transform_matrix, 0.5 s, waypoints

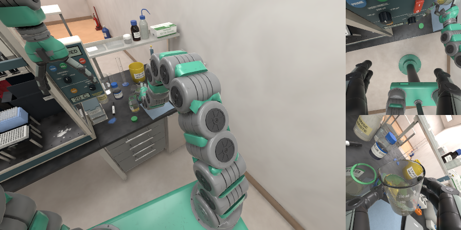R 815 -98 159, 94 11 -33, 34 -49 80, 63, tips 0 -42 145, 12 37 147, -12 38 147. L 512 150 482, 0 0 -100, -6 -100 0, 126, tips 0 75 145, 12 -74 147, -12 -74 147. Camera 22 -29 768, 61 -25 -76, -37 -93 0
right matrix: 0.076 0.340 0.937 0.815 0.865 -0.490 0.107 -0.098 0.495 0.803 -0.331 0.159; gripper: 0.063; thumb: 0.000 -0.042 0.145; index: 0.012 0.037 0.147; middle: -0.012 0.038 0.147
left matrix: 0.998 -0.058 0.000 0.512 -0.058 -0.998 0.001 0.150 0.000 -0.001 -1.000 0.482; gripper: 0.126; thumb: 0.000 0.075 0.145; index: 0.012 -0.074 0.147; middle: -0.012 -0.074 0.147

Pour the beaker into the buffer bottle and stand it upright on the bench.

right matrix: 0.061 0.313 0.948 0.815 0.902 -0.423 0.082 -0.097 0.426 0.850 -0.308 0.162; gripper: 0.049; thumb: 0.000 -0.010 0.137; index: 0.012 0.011 0.141; middle: -0.012 0.012 0.141
left matrix: 0.998 -0.058 0.000 0.512 -0.058 -0.998 0.000 0.150 0.000 0.000 -1.000 0.482
